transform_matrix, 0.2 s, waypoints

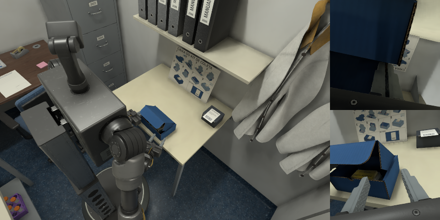R 344 -128 120, 91 38 -19, 39 -92 2, 58. L 417 107 98, 99 0 -12, 0 100 0, 3. Base. Camera -83 -571 1138, 46 44 -77, 74 -67 5
right matrix: 0.170 0.389 0.905 0.344 0.092 -0.921 0.379 -0.128 0.981 0.019 -0.193 0.120; gripper: 0.058
left matrix: -0.125 -0.003 0.992 0.417 0.001 1.000 0.003 0.107 -0.992 0.002 -0.125 0.098; gripper: 0.003
base: 0.000 0.000 0.000

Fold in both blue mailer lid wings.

right matrix: 0.180 0.666 0.724 0.345 0.160 -0.746 0.646 -0.152 0.971 -0.001 -0.240 0.133; gripper: 0.098
left matrix: -0.126 -0.002 0.992 0.418 0.000 1.000 0.002 0.106 -0.992 0.000 -0.126 0.097; gripper: 0.005
